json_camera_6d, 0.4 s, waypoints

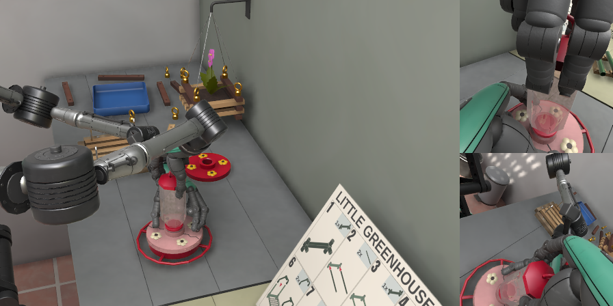R -123 69 1244, -1 84 54, -65 -42 64, 47, tips 16 17 124, 24 77 125, 6 81 125, -10 41 63, -21 39 57. L -120 157 1316, -10 98 -16, -98 -6 20, 74, tips 22 -5 125, 24 -93 125, 10 -95 124, -10 -41 64, -21 -40 58. Base. Camera 881, 2 -85 -53
{"right": {"position": [-0.123, 0.069, 1.244], "rotation": [-0.763, 0.342, -0.548, -0.646, -0.420, 0.638], "gripper": 0.047, "thumb": [0.016, 0.017, 0.124], "index": [0.024, 0.077, 0.125], "middle": [0.006, 0.081, 0.125], "ring": [-0.010, 0.041, 0.063], "little": [-0.021, 0.039, 0.057]}, "left": {"position": [-0.120, 0.157, 1.316], "rotation": [-0.189, -0.172, -0.967, -0.977, -0.065, 0.202], "gripper": 0.074, "thumb": [0.022, -0.005, 0.125], "index": [0.024, -0.093, 0.125], "middle": [0.010, -0.095, 0.124], "ring": [-0.010, -0.041, 0.064], "little": [-0.021, -0.040, 0.058]}, "base": [0.000, 0.000, 0.000]}

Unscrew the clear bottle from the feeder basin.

{"right": {"position": [-0.125, 0.068, 1.246], "rotation": [0.041, 0.552, -0.833, -0.999, 0.006, -0.045], "gripper": 0.033, "thumb": [0.017, 0.046, 0.117], "index": [0.022, 0.062, 0.122], "middle": [0.006, 0.067, 0.122], "ring": [-0.010, 0.041, 0.059], "little": [-0.020, 0.039, 0.054]}, "left": {"position": [-0.122, 0.168, 1.324], "rotation": [-0.177, -0.163, -0.971, -0.978, -0.085, 0.192], "gripper": 0.076, "thumb": [0.015, -0.002, 0.125], "index": [0.024, -0.092, 0.126], "middle": [0.006, -0.092, 0.125], "ring": [-0.010, -0.041, 0.064], "little": [-0.021, -0.040, 0.058]}, "base": [0.000, 0.000, 0.000]}
